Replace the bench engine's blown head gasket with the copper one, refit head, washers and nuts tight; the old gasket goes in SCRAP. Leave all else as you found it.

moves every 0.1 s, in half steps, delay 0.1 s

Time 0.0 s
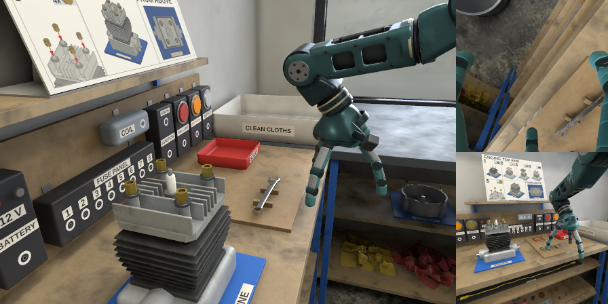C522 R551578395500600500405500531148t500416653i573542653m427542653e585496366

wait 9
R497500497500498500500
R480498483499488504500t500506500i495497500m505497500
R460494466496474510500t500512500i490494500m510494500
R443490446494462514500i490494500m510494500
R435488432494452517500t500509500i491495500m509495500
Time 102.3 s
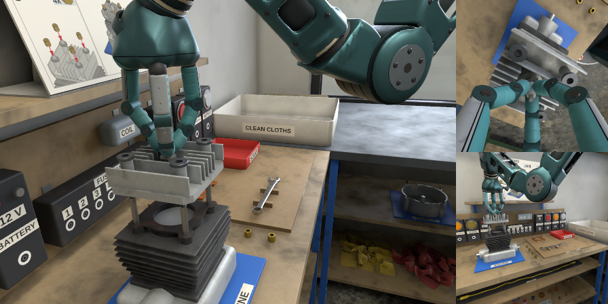C522 R480532346500600499593500464005t500489652i508505652m490506652e546514357

R499490592500530500500
R500498602501532499500
R502498603501532499500
R505496600500532500500
R512502596500532500500
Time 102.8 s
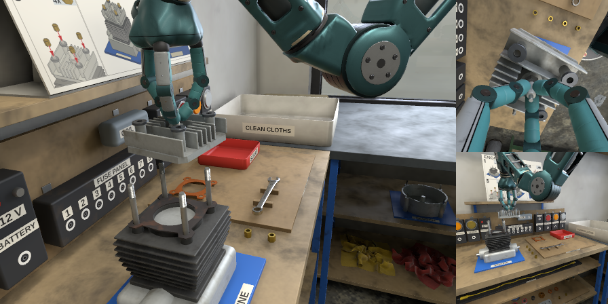C522 R480531371500600500580499440005t500489652i508505652m490506652e545514368

R517510593501532501500
R521520592501532501500i469482473m533479471
R526530590500532500500m533479471
R530536586501532499500m533479471
R534536585501532499500m533479471
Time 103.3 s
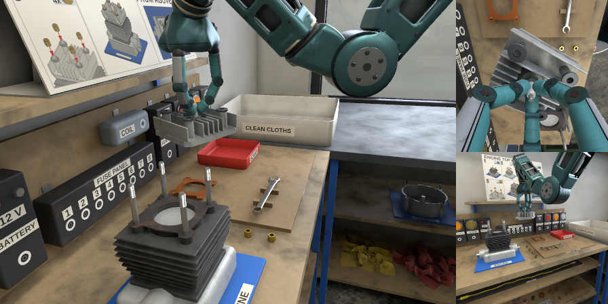C522 R485537396500600499558499419005t500489652i508505652m490506652e550518378

R537536582501532501500m533479471
R541536580501532501500m533479471
R544536580500532500500m533479471
R545536579501532499500m533479471
R548536576501532499500m533479471
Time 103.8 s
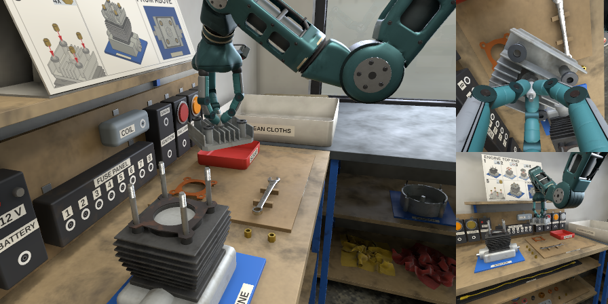C522 R496548418500600499531499405005t500489652i508505652m490506652e558522386

R553536572500532500500m533479471
R555536569501532501500m533479471
R560538568503532500500m533479471
R562538565501532499500m533479471
R565538562501532499500m533479471
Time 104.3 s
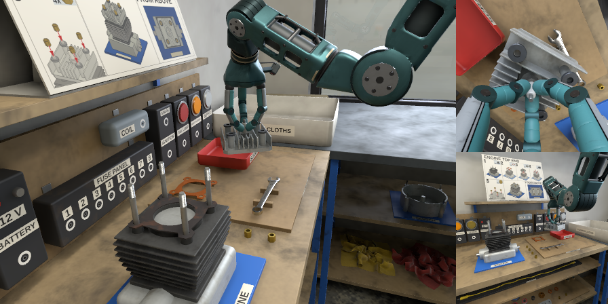C522 R511560438500600499501499400005t500489652i508505652m490506652e566525391

R567536561501532501500m533479471
R569538558500532500500m533479471
R568542551501532499500m533479470
R561546541501530499500m533479470
R543542528501522499500m533479470
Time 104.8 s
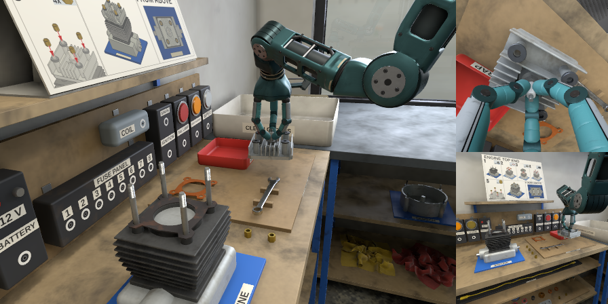C522 R529572453500600499471499404005t500489652i508505652m490506652e574526394

R518530513m533479470
R504522501m533479470
R501522499m533479470
R499520499m533479470
R500512500m533478470
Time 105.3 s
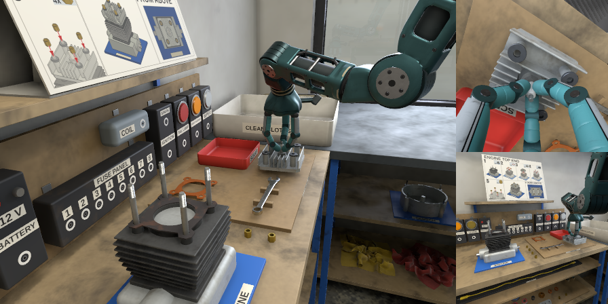C522 R533581455501600500465500406005t500489652i508505652m490506652e575527394

R500504500m533478470
R501500499m533478470
Rm533478470
Rm533478470
Rm533478470
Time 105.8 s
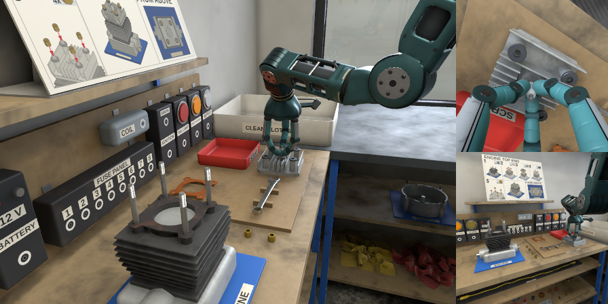C522 R533583456500600500465500406005t500489652i508505652m490506652e575527394

R500502500t500515492i483490489m518488488
Rt500500501i499500500m501500500
Rt500499500i501500500m499500500
Rt500499500i501501500m499501500
Rt500499499i501501499m499501499
Rt500498499i502501499m498501499
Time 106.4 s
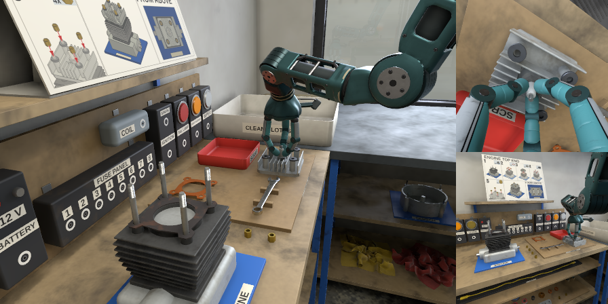C522 R533583456500600500465500406011t500486653i511506652m488507653e575527394

R501494499t500491499i508505499m492505499
R501482499t500485500i515508500m488507500
R497468497t500482500i517510500m485509500
R490458493500496500500t500482500i517510501m484509500
R473454476500486500500t500483500i516509501m484509500
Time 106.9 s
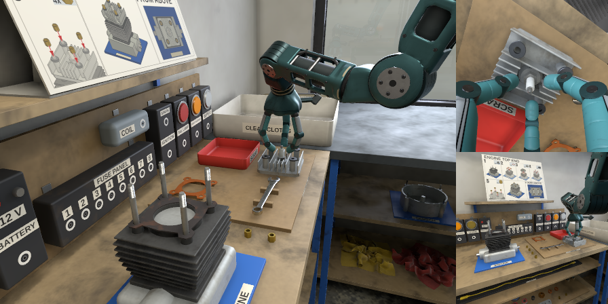C522 R532577455500600500466500406047t500467652i527516652m473515652e574527394

R446456449500472500500t500483500i516509500m484509500
R429458429500464500500t500482500i516509500m483510500
R426458421499462501500t500483500i516509500m484509500
R429458418499460501500
R432460418499460499500
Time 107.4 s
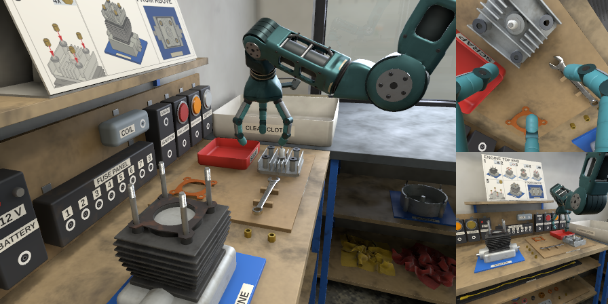C522 R515565437500600500497500400099t500441652i550529653m450529652e570526388

R436460417499462499500
R439460414499462501500
R442460411499460501500
R445460408497462500500
R449460407499462501500
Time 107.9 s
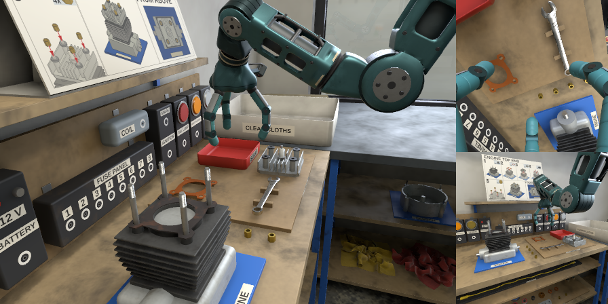C522 R498554413500600500533500406103t500440652i552530652m449530652e562524382

R450460405499462501500
R454460404499460499500
R456460403500460500500
R460466401499462501500
R464472397497462500500
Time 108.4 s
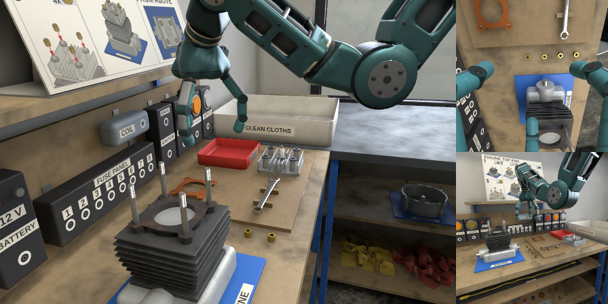C522 R485544387500600501565500424103t500440652i552530652m449530652e553520373

R470480394499462499500
R474490390500460500500
R477496390499460501500
R478498391499462501500
R483500404499468501500
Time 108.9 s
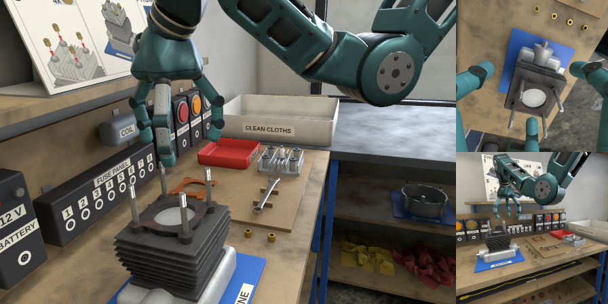C522 R478541357500600501588500453103t500440652i552530652m449530652e549517362

R488502424497474500500
R494500452497482500500
R499500482
hold
R501500501
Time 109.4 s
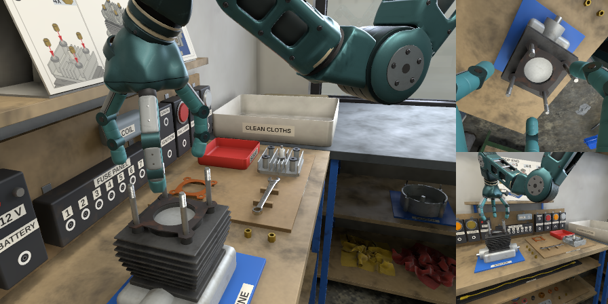C522 R476541346500600500594500466103t500440652i552530652m448530652e548515357

hold
R500516500
R500546500
R500568500
R499574501
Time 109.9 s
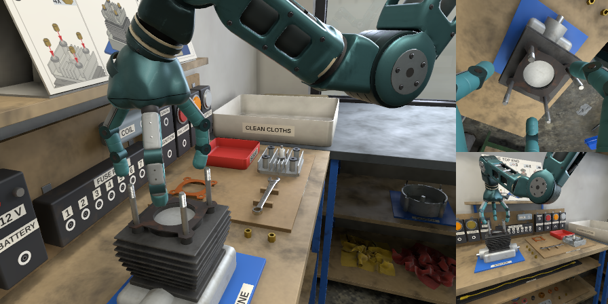C522 R476552346500600500594499465103t500440652i552530652m448530652e551517358

R501560501
R500534500
R500518500
R500514500
R500510500
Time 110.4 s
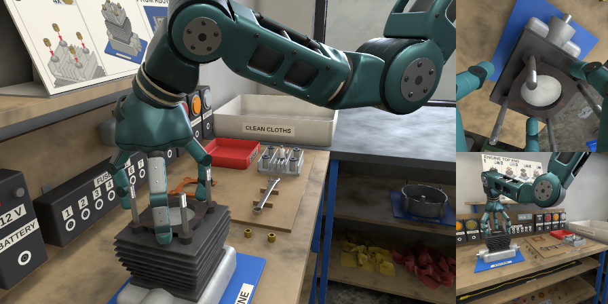C522 R476560346500600500594500465103t500440652i552530652m448530652e553519359

R500504500
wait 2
Rt500508500i495497500m505497500
Rt500513500i490494500m510494500
Rt500513500i489494500m511494500
Rt500504500i494496500m505497500
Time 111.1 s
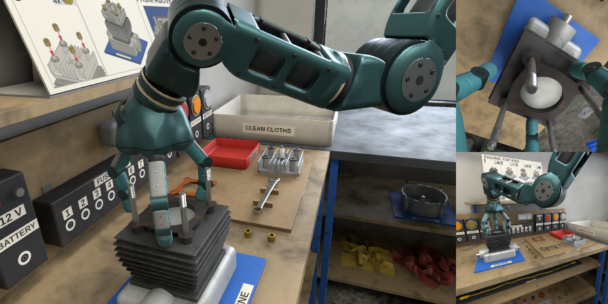C522 R476560346500600500594500465088t500451652i547527652m454526652e553519359

Rt500503499i490494499m510494499
Rt500513498i476486496m523487496
Rt500525494i463479489m536479489
Rt500524493i461477487m539478486
Rt500491502i498499501m502499501
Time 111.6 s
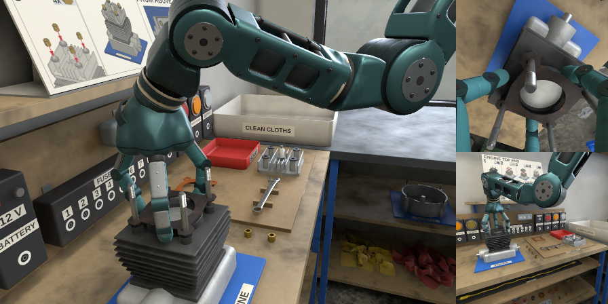C522 R476560346500600500594500465067t500469649i541524652m459523652e553519359

Rt500483504i497499501
Rt500481504
Rt500493501i495497500m504498500
Rt500501500m505497500
Rt500503500i494496500
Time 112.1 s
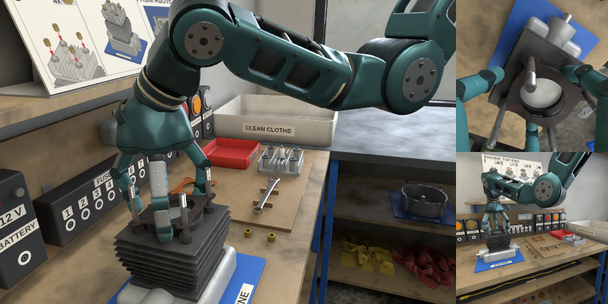C522 R476560346500600500594500465081t500452653i543525653m458524653e553519359

Ri493496500m506497500
Ri492496500m507496500
Ri492495500m507496499
R499500501i491495500m508496499
R496496501m508495499
R494490503i490494499m509495499
R492484503
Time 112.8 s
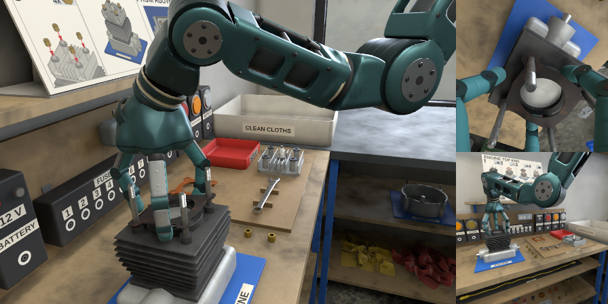C522 R476559346501600500594499465079t500455653i542524653m458524653e553519359

R492484503i489494498m510494498
hold
hold
Rt500505501
hold
Rt500506501
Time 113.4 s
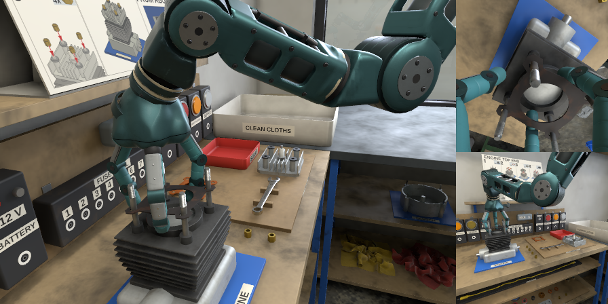C522 R475557346500600500594500465072t500457653i538522653m462522652e552518359

Rt500507500
Rt500507500
Rt500507500
Rt500507500
hold
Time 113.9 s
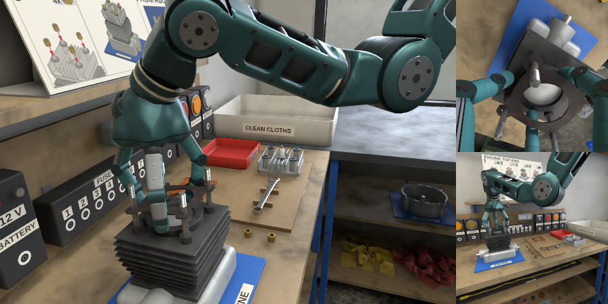C522 R475557346500600500594500465065t500467654i538522653m462522652e552518359

hold
hold
hold
R499486501503500508500
R499476501506500517500
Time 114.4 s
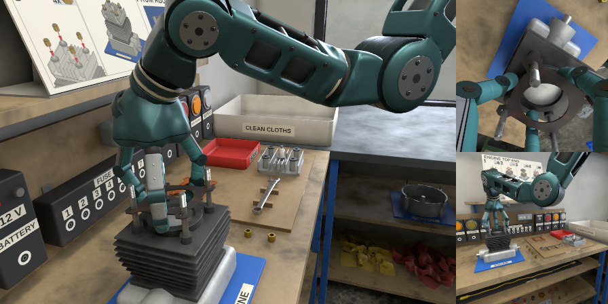C522 R475556346498600501594502465059t500471653i536521652m464521652e553519359

R500472500t500505499
R500470500
R500468500t500505499i498499500
R500466500
R500454500
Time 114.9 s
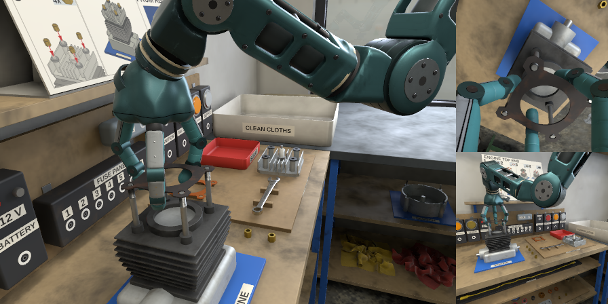C522 R475548346493600502594508465052t500476653i534520652m465520651e553519358

R500446500
R500462500
hold
hold
hold
hold
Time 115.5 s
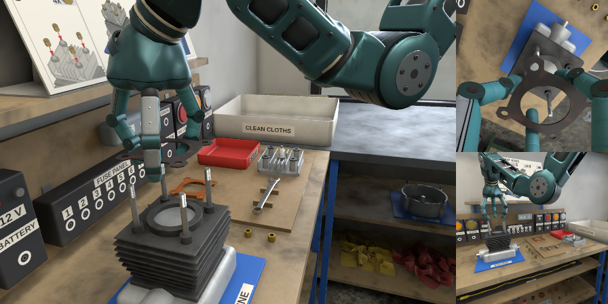C522 R475541346493600502594508466052t500476653i534520652m465520651e550517357

R504500527501504501500
R510498558501508501500
R516500583501512504500
R516500600501514504500
R519500609501516504500
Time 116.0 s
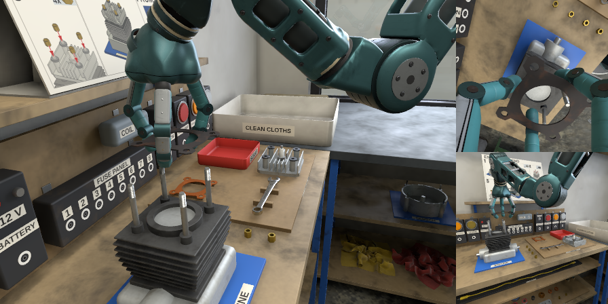C522 R478541363491599504590510458052t500476653i534520652m465520651e554520364

R520502607503516503500
R520508605503514503500
R520516602503514503500
R519530600504516504500
R516540598504516504500
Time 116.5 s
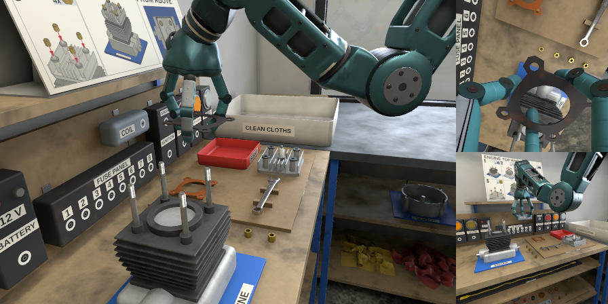C522 R484545394488599508582515445052t500476653i534520652m465520651e561524375

R514546596503516503500
R512546596503516503500
R509546596504514504500
R509544599504514504500
R509542599504516504500
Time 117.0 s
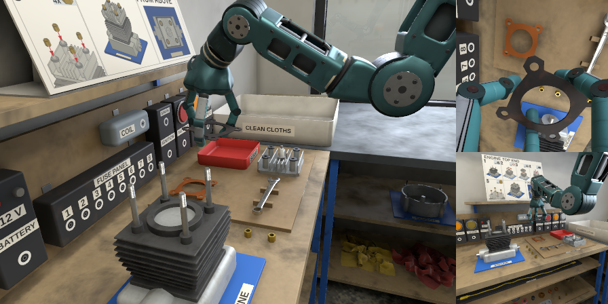C522 R487558421486598512573518434052t500476653i534520652m465520651e567526382

R507540598504516504500
R506540599504516504500
R507540600504516504500
R507538600506514503500
R510536600506514503500
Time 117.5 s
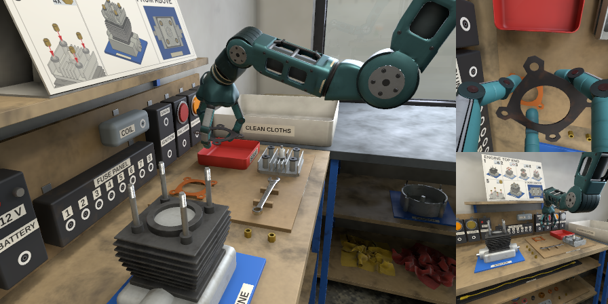C522 R489568445486598516563522426052t500476653i534520652m465520651e565524391

R513534600506516503500
R516534600504516504500
R516534600504514504500
R517532596506514503500
R514526579506512503500
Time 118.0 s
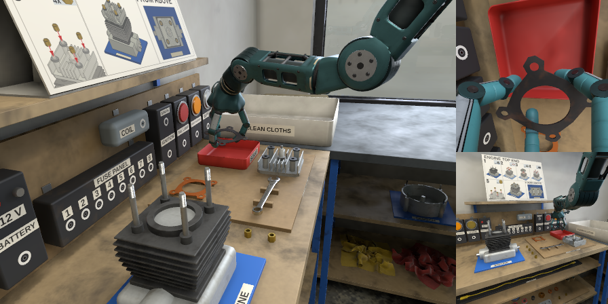C522 R495579475486597522550526418052t500476653i534520652m465520651e561518403

R509516557504508501500
R504506530
R500500508501502501500
hold
hold
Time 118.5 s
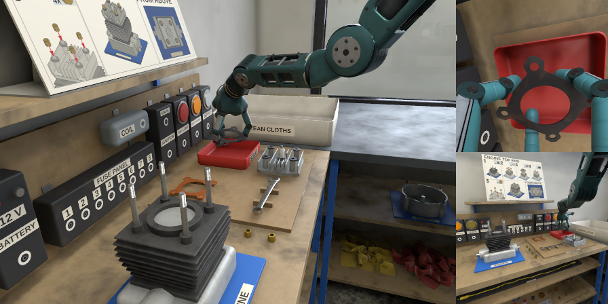C522 R495580480486596523548527416052t500476653i534520652m465520651e559515408

hold
hold
hold
R499500501
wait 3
R499518499
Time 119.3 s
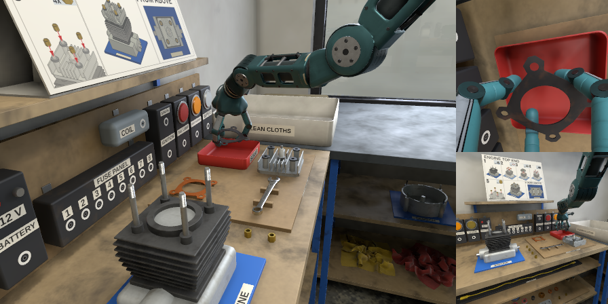C522 R495580480486596524548528417052t500476653i534520652m465520651e559515408

R500536497
R500540500
R500536500
R500522500
hold
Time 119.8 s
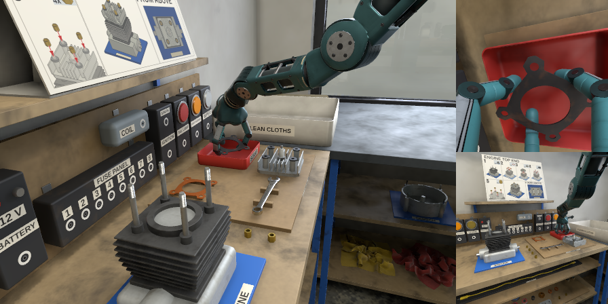C522 R495589480486596524548527417052t500476653i534520652m465520651e556512411

R500500500
hold
hold
Ri506504501m494504501
Ri507504501m493504501
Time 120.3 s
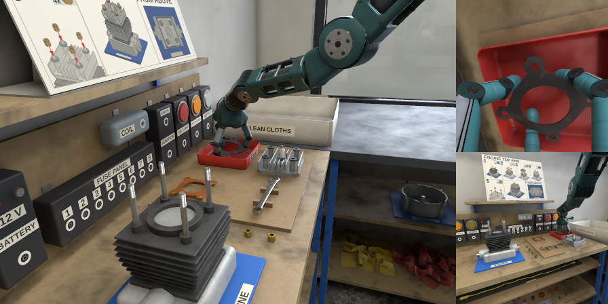C522 R495589480486596524548528417053t500476652i535520652m465520652e556512411

Ri507504501m493504501
Ri507504501m493504501
Ri507504500m493504500
Ri507504500m493504500
Ri507504500m493504500
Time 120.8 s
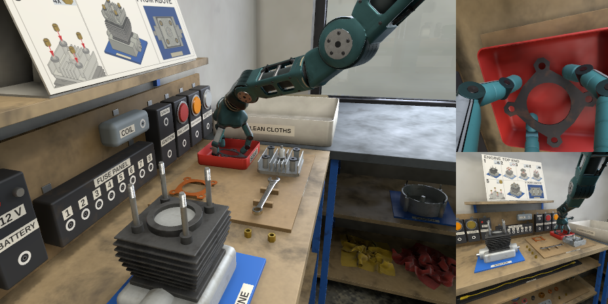C522 R495589480486596524548528417072t500477652i547527653m453527653e556512411

Ri507504499m493504499
Ri507504499m494503499
Ri507504499
Ri505503499
hold
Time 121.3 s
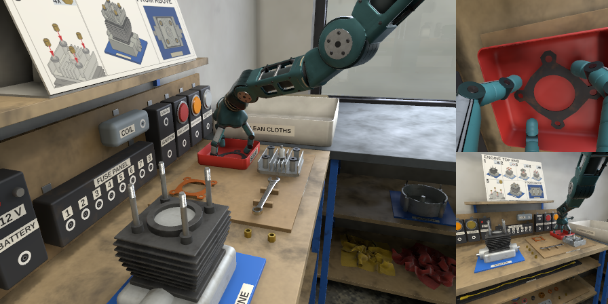C522 R495589480486596524548527417083t500477652i555532652m446531652e556512411

R500498500t500484501i483490500m514492501
R500482500t500472500i488493500m510494501
R500464497t500469499i495497500m503498500
R497454486499498499500t500475499i509505500m492505500
R490454470497498497500
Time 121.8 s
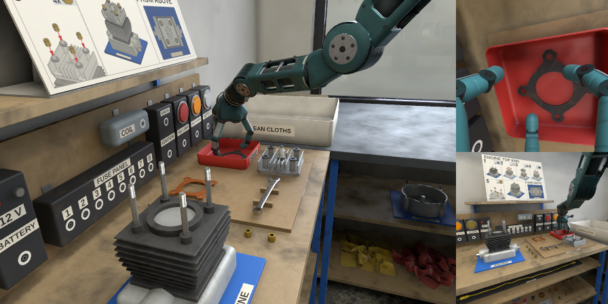C522 R495581478486596523549527417099t500442652i550529653m450529653e559515408

R480474438493496496500t500493500
R470496408490492493500
R469508393489490492500t500499500
R473510388487492490500
R480510390487492490500
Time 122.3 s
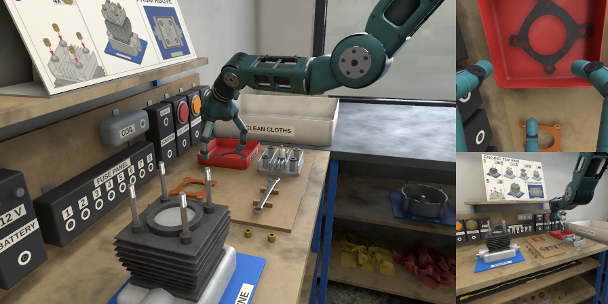C522 R488581455491599514555517418107t500438652i554531653m447531653e558519397

R486510390487490490500
R491512390489490492500
R497516393489492492500
R491520407489492492500
R483522427490494493500
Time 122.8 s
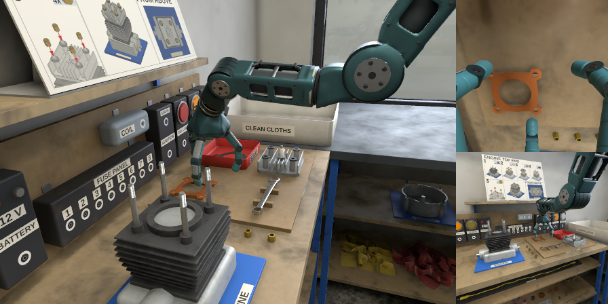C522 R485584426498600504562504422108t500438652i554531653m447531653e559522387

R466520466493496496500
R453518502
R453514516
R466510514
R483504509
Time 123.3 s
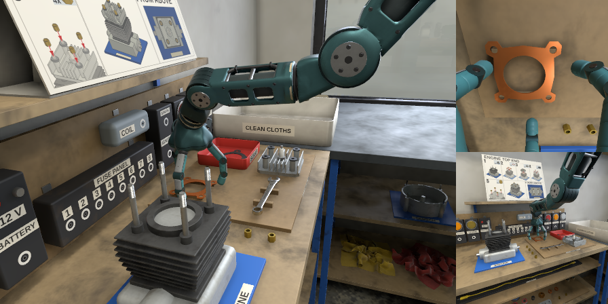C522 R475589424501600501564500423108t500438652i554531653m447531653e547514389

hold
hold
R500498500
R499502501
R497508500
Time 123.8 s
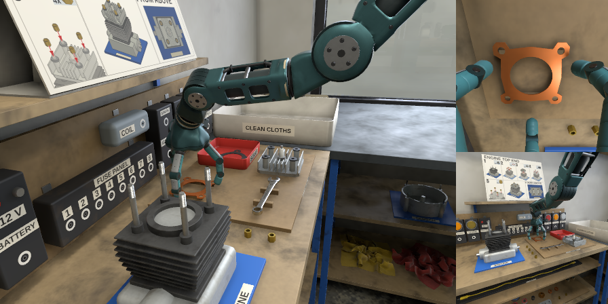C522 R475589424500600501564500423108t500438652i554531653m447531653e546513390

R499514499
R500516497
R500516497
R500514500
R500512500500502500500
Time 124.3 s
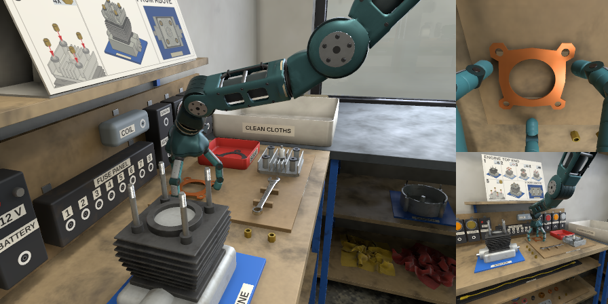C522 R474592424500600501564501423108t500438652i554531653m446531652e544512390

R500512500
hold
hold
R503512500m499500500
Rt500504500i497498500m503498500
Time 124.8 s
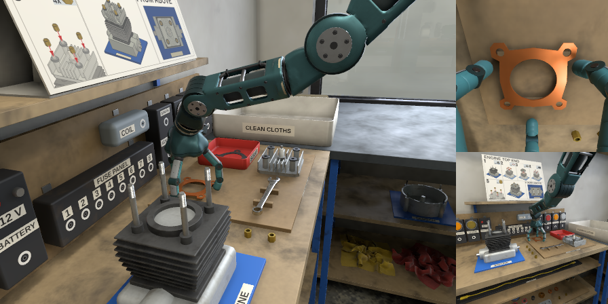C522 R474593424500600500564500423108t500438652i555532652m446531652e543511391

Rt500509500i492495500m508495500
Rt500512500i489494500m512493500
Ri488493501m512493501
Ri488493501m512493501
Rt500493500i493496501m511493501
Rt500491500i499500500
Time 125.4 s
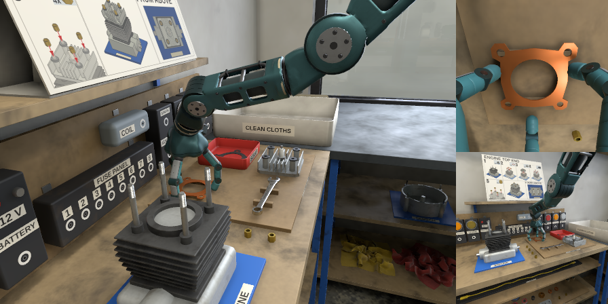C522 R474593424500600500563500423091t500449653i549528652m453527652e543511391

Rm511494500
Rm510494500
Rm510494500
Rm510494500
Rm510494500
